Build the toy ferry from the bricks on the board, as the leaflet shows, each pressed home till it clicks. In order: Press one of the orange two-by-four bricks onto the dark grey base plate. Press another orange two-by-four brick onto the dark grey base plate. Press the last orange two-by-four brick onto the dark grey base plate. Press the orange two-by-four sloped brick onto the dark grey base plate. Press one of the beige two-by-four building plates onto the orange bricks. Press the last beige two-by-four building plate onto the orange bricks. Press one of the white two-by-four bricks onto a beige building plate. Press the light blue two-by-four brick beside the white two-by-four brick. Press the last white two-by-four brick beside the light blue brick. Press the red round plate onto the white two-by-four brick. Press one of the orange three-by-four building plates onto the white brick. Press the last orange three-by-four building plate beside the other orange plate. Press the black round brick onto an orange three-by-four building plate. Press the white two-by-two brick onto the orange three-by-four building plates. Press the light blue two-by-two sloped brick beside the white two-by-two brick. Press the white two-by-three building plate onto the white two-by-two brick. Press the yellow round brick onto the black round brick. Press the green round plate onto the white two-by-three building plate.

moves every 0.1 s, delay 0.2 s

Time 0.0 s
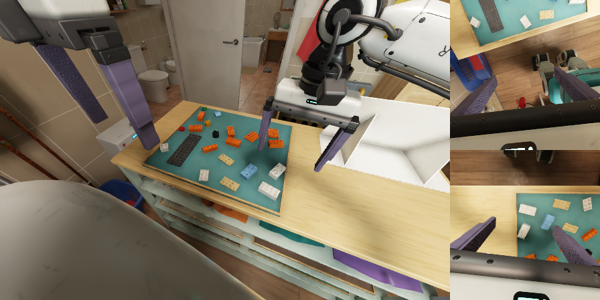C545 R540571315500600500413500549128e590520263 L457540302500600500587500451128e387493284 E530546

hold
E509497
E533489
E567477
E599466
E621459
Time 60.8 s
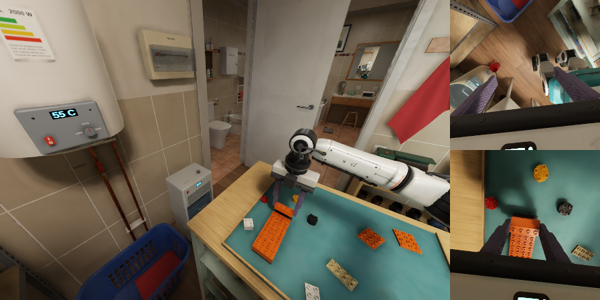C528 R554611346500600500579500438062e612555300 L418546242500600500594500534128e387499177 E480529

R500513500
R500516499
R500512499
R500505500
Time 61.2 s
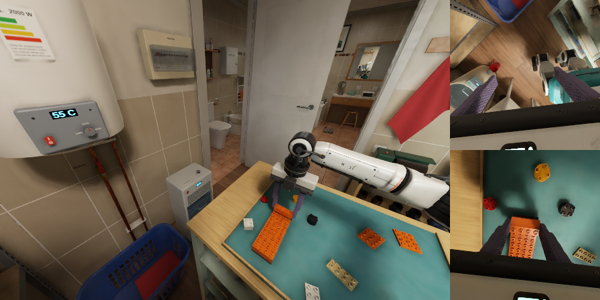C528 R554615346500600500579500438062e613557299 L418546242500600500594500534128e387499177 E480529

R500504500
R500506500
R500510500
R500514500499500500500
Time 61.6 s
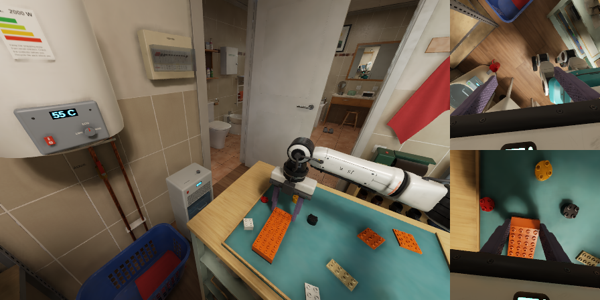C528 R554618346500600501579500438062e613557299 L418546242500600500594500534128e387499177 E480529

R500515500
R500513500
R500507500
R500501500
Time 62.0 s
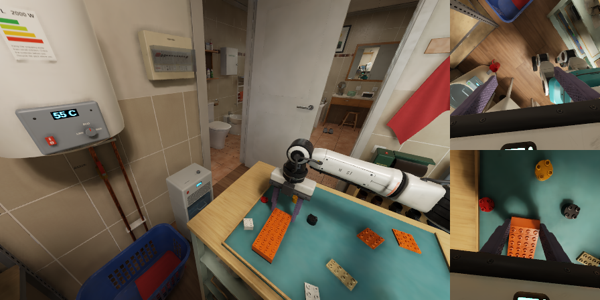C528 R554619346500600500579500438062e613558300 L418546242500600500594500534128e387500178 E480529

R500500500
hold
hold
hold
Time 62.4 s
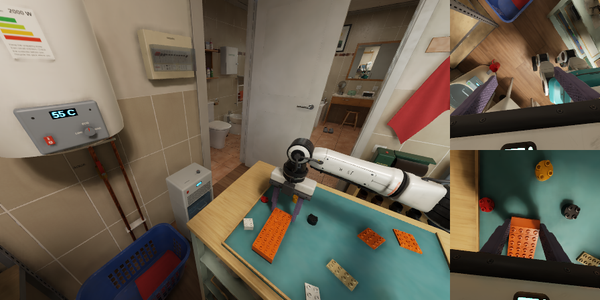C528 R554618346500600500579500438062e613557299 L418546242500600500594500534128e387499177 E480529

R500500500500500500511
hold
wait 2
R500497500
R500486500
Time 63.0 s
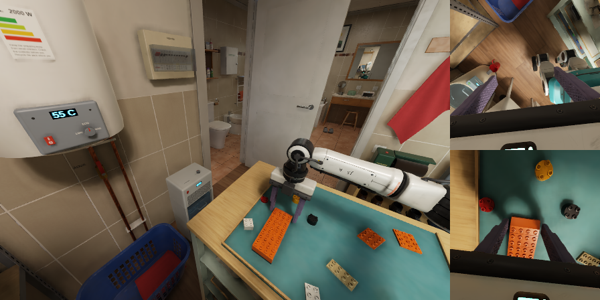C528 R554618346500600500579500438073e613557299 L418546242500600500594500534128e387499177 E480529

R501475497
R509477484500504500500
R517485469500508500500
R523493459499509500500
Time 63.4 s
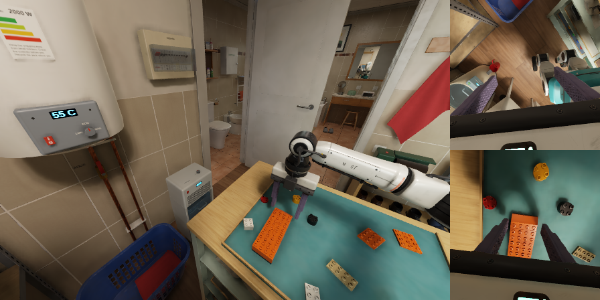C528 R556610343500600500577500436073e615554297 L418546242500600500594500534128e387499177 E480529

R525498454499510500500
R526502452499511500500
R526505451499511500500
R526508452499511500500
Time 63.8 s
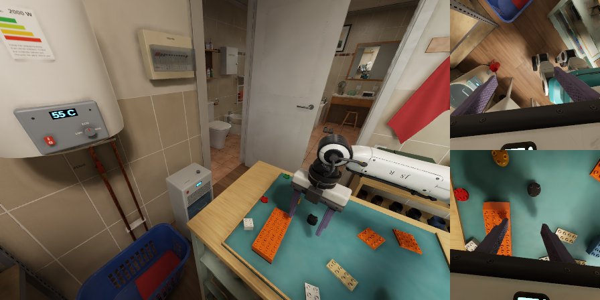C528 R566609324500600501567500425073e628545281 L418546242500600500594500534128e387499177 E480529

R525511454499511500500
R521513463499509501500e508471455
R515512473499507501500
R507507486
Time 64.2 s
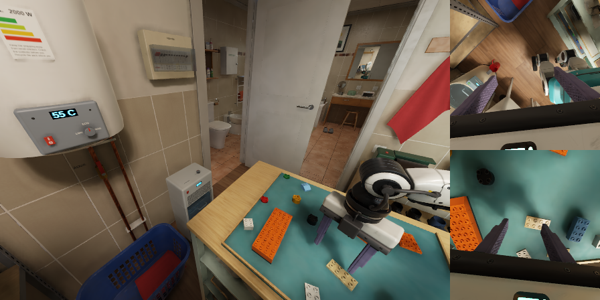C528 R577613304500600500554500416073e635530259 L418546242500600500594500534128e387499177 E480529

R502503496
hold
hold
R500509500
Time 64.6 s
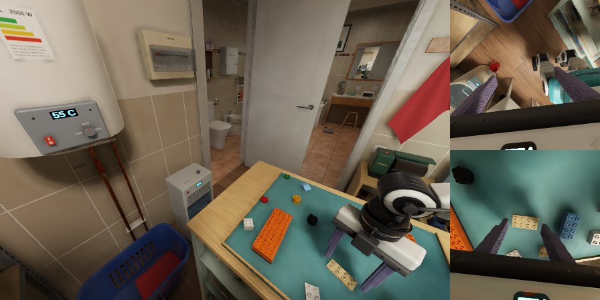C528 R579615301500600500551500414073e635528255 L418546242500600500594500534128e387499177 E480529

R501517500
R501516500
R500510500
hold
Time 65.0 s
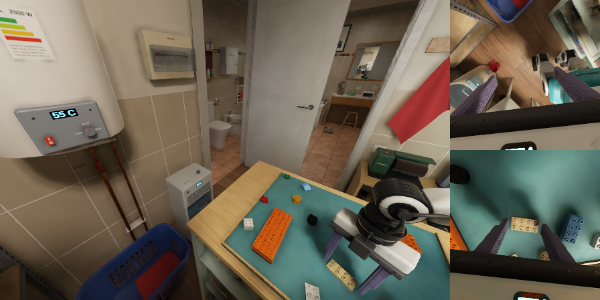C528 R579621301500600499551500414073e635528257 L418546242500600500594500534128e387499177 E480529

hold
R500500500
hold
R500500500500500499476
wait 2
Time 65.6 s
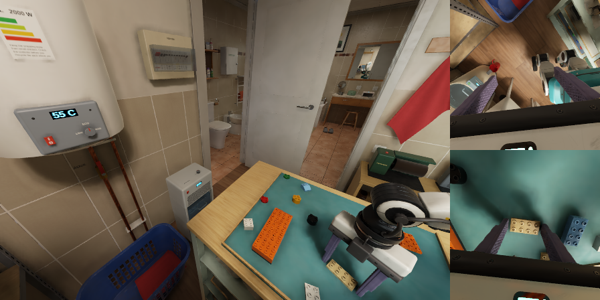C528 R579622301500600500551500414073e635529257 L418546242500600500594500534128e387499177 E480529

hold
hold
hold
R500499500
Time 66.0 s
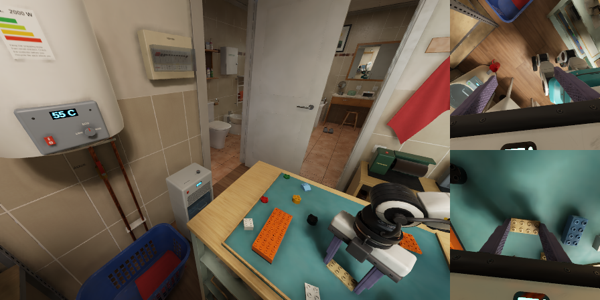C528 R579622301500600500551499414063e635529258 L418546242500600500594500534128e387499177 E480529

R500492500
R498485502
R486482509500496500500
R472482517500493500500
R459484516500491500500
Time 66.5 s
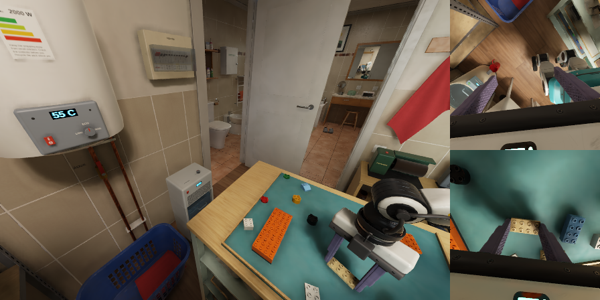C528 R578617302501600500552500415063e635530259 L418546242500600500594500534128e387499177 E480529

R450487510500490501500
R446491508500489500500
R445495510500489500500e461540562
R445499513500489500500e454532557
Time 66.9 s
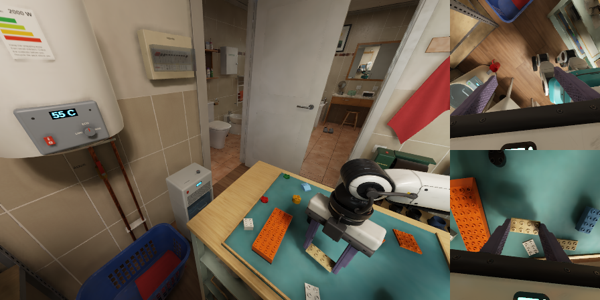C528 R559611307500600500564500423063e627547283 L418546242500600500594500534128e387499177 E480529

R448502514500489500500e451526548
R456506512500491501500
R467508509501493501500
R482506505
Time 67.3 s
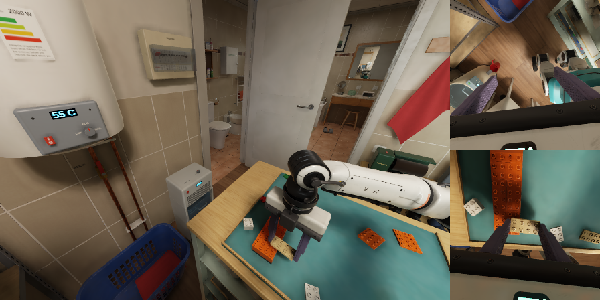C528 R536610313501600499576499435063e606559304 L418546242500600500594500534128e387499177 E480529

R494502501
R499500500500500501500
hold
hold
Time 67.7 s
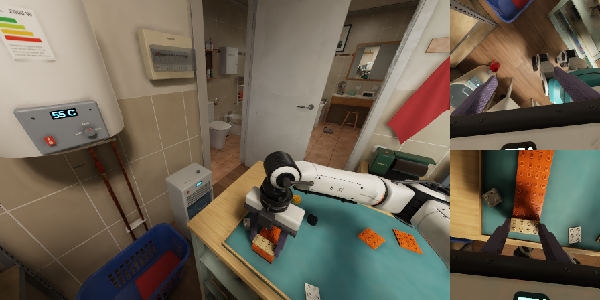C528 R529612314500600500579500438063e602561306 L418546242500600500594500534128e387499177 E480529

R500503500
R501506500
R501505500
R500503500
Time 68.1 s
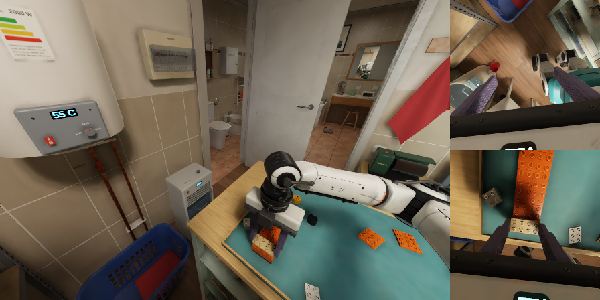C528 R529613315500600500579500438063e602562306 L418546242500600500594500534128e387499177 E480529

R500504500
R500506500
R500509500
R500512500
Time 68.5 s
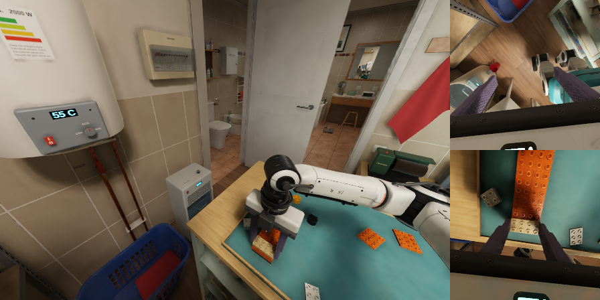C528 R529615315500600500579500438063e603562306 L418546242500600500594500534128e387499177 E480529

R500514500
hold
R500506500
R500501500
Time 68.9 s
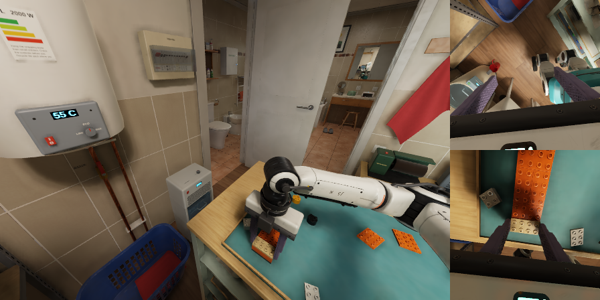C528 R529615315500600501579500438063e603563306 L418546242500600500594500534128e387500177 E480529

R500500500
hold
hold
hold
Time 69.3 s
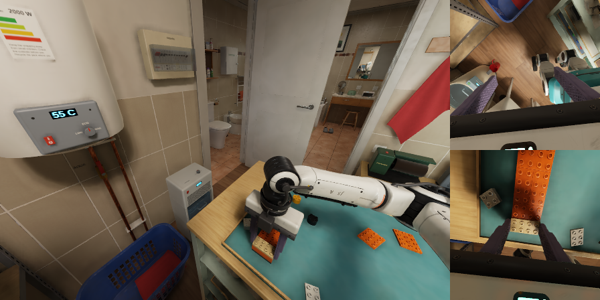C528 R529615315500600500579500438063e603562306 L418546242500600500594500534128e387499177 E480529

R500500499499500500511
hold
hold
hold
R500495501
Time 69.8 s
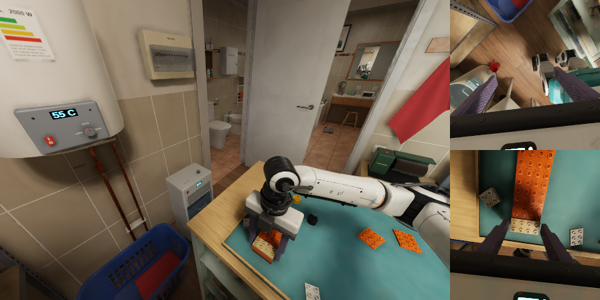C528 R529615314500600500579500438074e602562306 L418546242500600500594500534128e387499177 E480529

R500486501
R497481492501493500500e499489505
R492484478500480500500e495486508
R490492470500473500500e491493508
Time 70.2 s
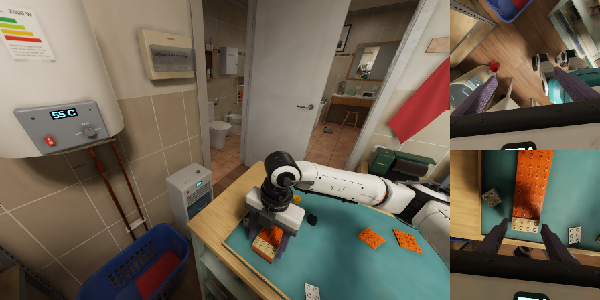C528 R529610313500600500581500442074e602560307 L418546242500600500594500534128e387499177 E480529

R490501471500474500500
R494505479499481500500
R497503491
R499501498
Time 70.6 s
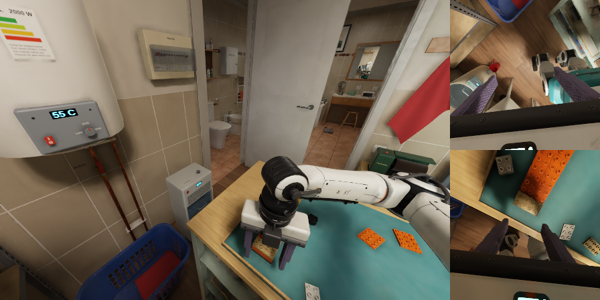C528 R525609302500600500597500474074e598559310 L418546242500600500594500534128e387499177 E480529

R500500500500500500500
hold
B500500497
B500500488
B500500475
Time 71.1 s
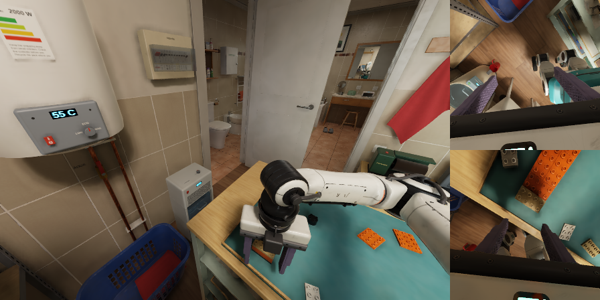C528 R525609301500600500597500476074e598559310 L418546242500600500594500534128e387499177 E480529

B500500462
R501500500 L501500501 B500500451
B500500441
B500500434
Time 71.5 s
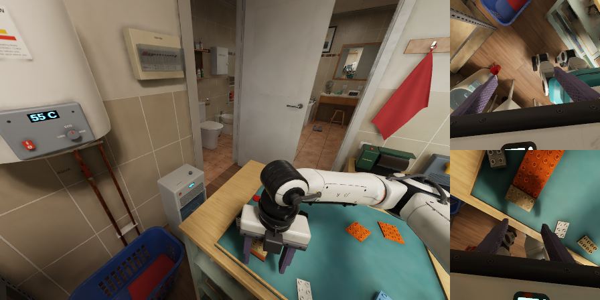C528 R525609301500600500597500476074e600559308 L418546242500600500594500534128e386499180 E480529

B500500429
B500500427
B500500426
B500500428
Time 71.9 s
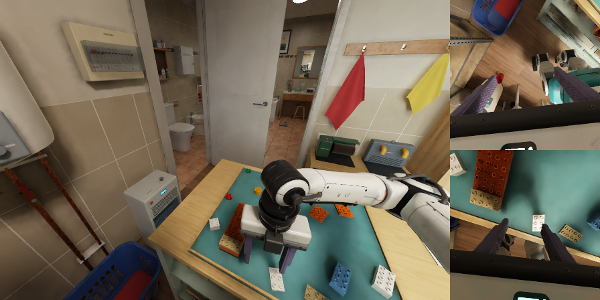C528 R525609301500600500597500476074e601559307 L419546242500600500594500534128e386499180 E480529

B500500433
B500500441
B500500450
B500500460
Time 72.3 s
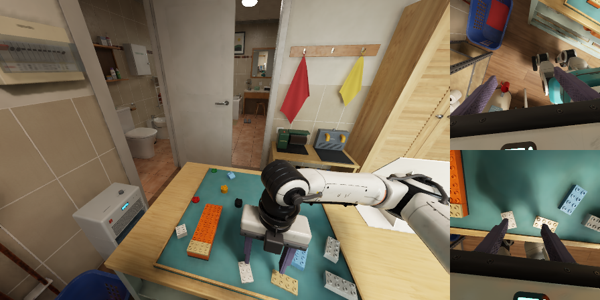C528 R525609301500600500597500476074e600559308 L418546242500600500594500534128e386499179 E480529

B500500472
B500500485
R499500500 L499500499
hold
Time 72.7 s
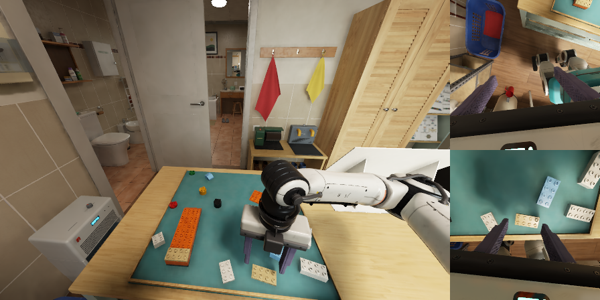C528 R525609301500600500597500476074e598559309 L418546242500600500594500534128e387499177 E480529

hold
hold
hold
R501501498500501500500
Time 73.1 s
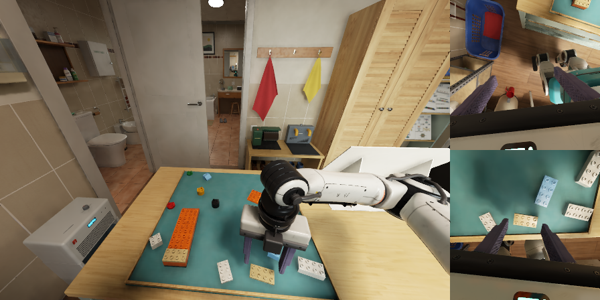C528 R525609301500600500597500476074e598559310 L418546242500600500594500534128e387499177 E480529

R501506497
R501522498
R500535499
R501528500
R501514500
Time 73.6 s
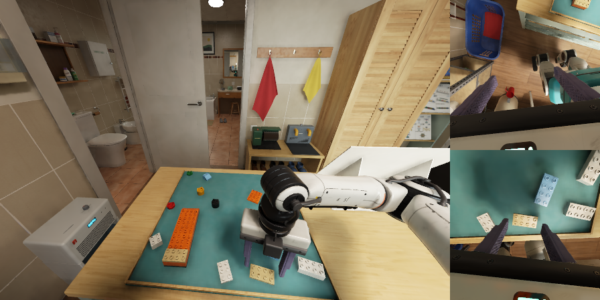C528 R525616300500600500597500475074e599563308 L418546242500600500594500534128e387499177 E480529

R500505500
hold
hold
R500500500500500500476
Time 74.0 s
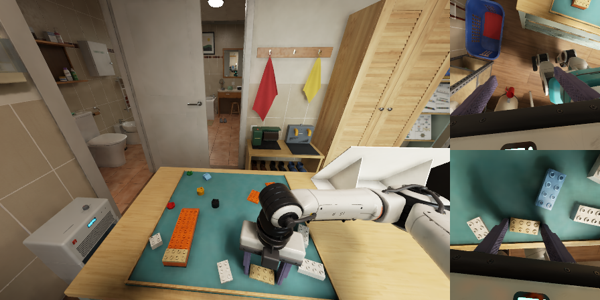C528 R525622300500600500597500475074e600564307 L418546242500600500594500534128e387499177 E480529

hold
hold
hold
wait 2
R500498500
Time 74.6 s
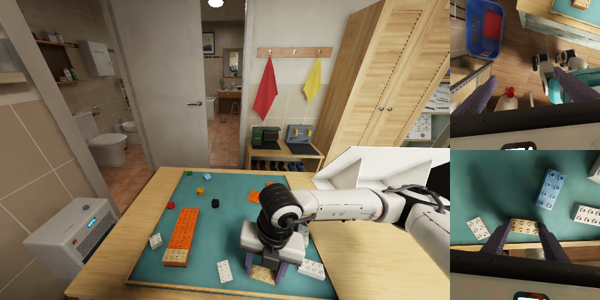C528 R525622300500600500597500475063e600564307 L418546242500600500594500534128e387499177 E480529

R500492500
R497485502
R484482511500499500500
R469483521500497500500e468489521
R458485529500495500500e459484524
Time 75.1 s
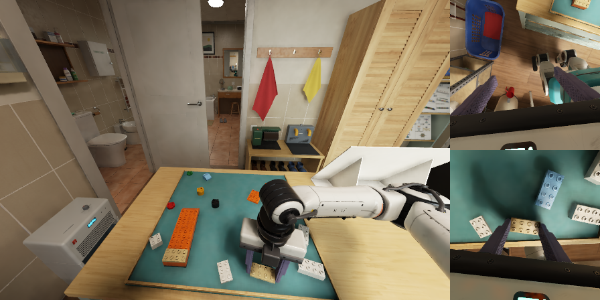C528 R524617301500600500597500475063e596563310 L418546242500600500594500534128e387499177 E480529

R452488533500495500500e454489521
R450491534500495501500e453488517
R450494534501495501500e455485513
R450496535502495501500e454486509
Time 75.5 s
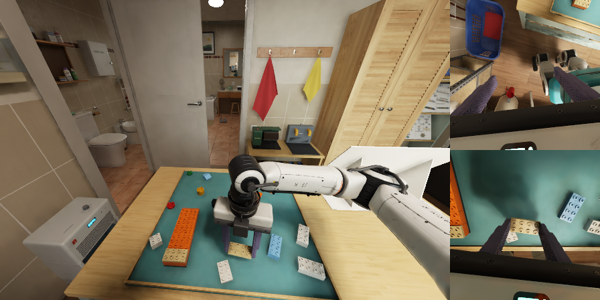C528 R505611314501600499598499482063e576557319 L418545242500600500594500534128e387499177 E480529

R450499535502495501500
R450502535501495501500
R451504534501495501500
R459506529501495501500
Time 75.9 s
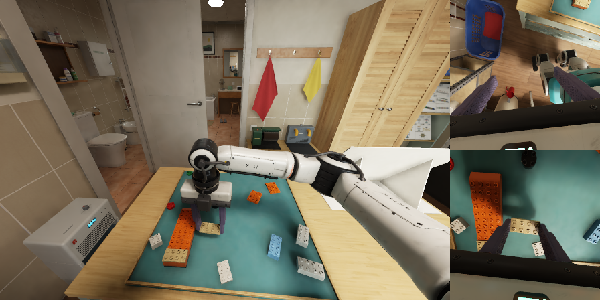C528 R483610329501600499599499489063e554552321 L418546242500600500594500534128e387499177 E480529

R469507523502496502500
R483505513
R495503505
hold
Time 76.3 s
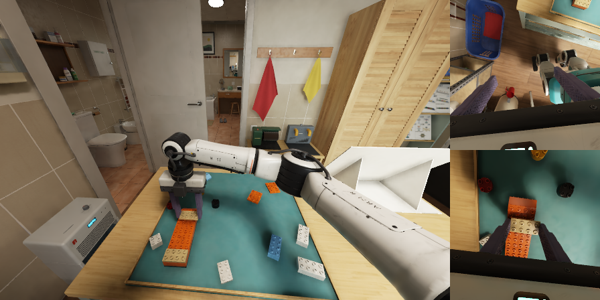C528 R467612340500600499600500496063e539551319 L418546242500600500594500534128e387499177 E480529

hold
hold
hold
R500503500
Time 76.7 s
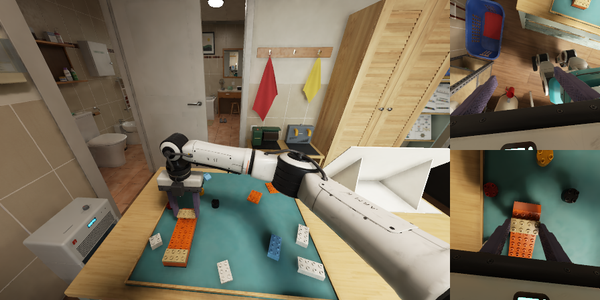C528 R467613340500600500600500496063e539551319 L418546242500600500594500534128e387499177 E480529

R500506499499499499500
R500505499
R500503500500500500500
R500504500
R500507500
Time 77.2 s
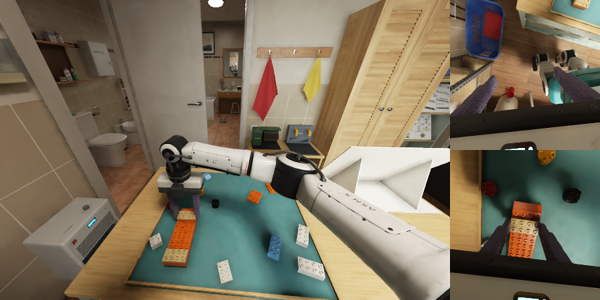C528 R467614340501600500600499497063e538552319 L418546242500600500594500534128e387499177 E480529

R500512500
R500517500
R500519500
hold
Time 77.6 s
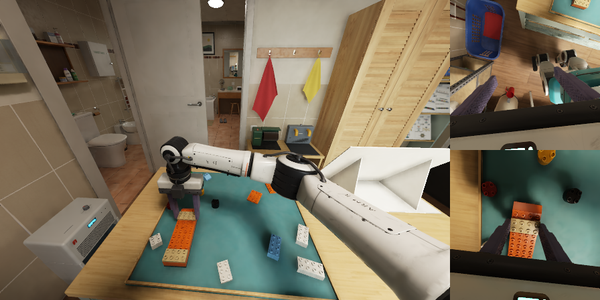C528 R466616341500600500600500496063e538553319 L418546242500600500594500534128e386500177 E480529

R500509500
R500502500
R500500500
hold
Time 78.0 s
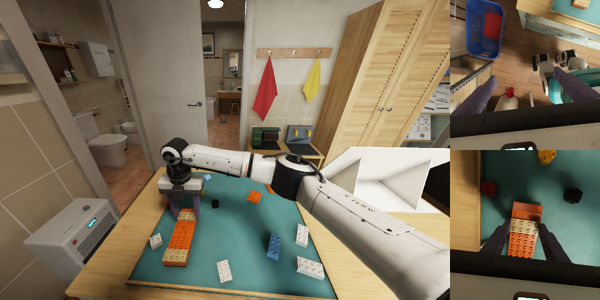C528 R467616340500600500600500496063e538553319 L418546242500600500594500534128e386500177 E480529

hold
hold
R500500500500500500511
hold
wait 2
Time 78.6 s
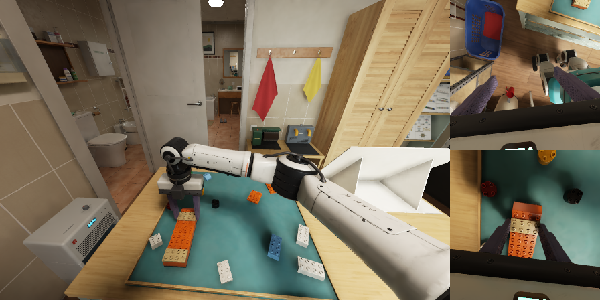C528 R467616340500600500600500496063e539553319 L418546242500600500594500534128e387499177 E480529

hold
hold
R500498500
R500490500
R503482498
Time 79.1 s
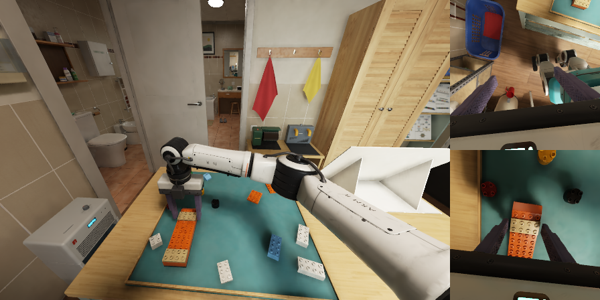C528 R467616340500600500600500496074e539552319 L418546242500600500594500534128e387499177 E480529

R519483492500502500500
R538489485500503500500
R551493480499504500500
R556496477499505499500
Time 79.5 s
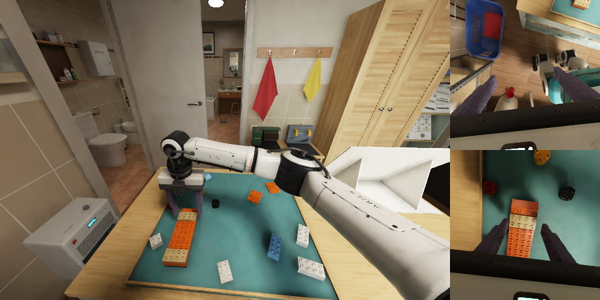C528 R472609338500600501600500495074e548550321 L418546242500600500594500534128e387500177 E480529

R557498476499505499500
R558499476499505499500
R559501476499505499500
R558502476499505499500
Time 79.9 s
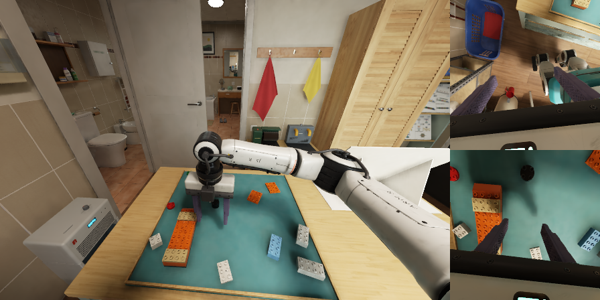C528 R496607328500600501599501488074e574552320 L418546242500600500594500534128e387500177 E480529

R558503476498505499500
R558504476498505499500
R558506476499505499500
R558506476499505499500
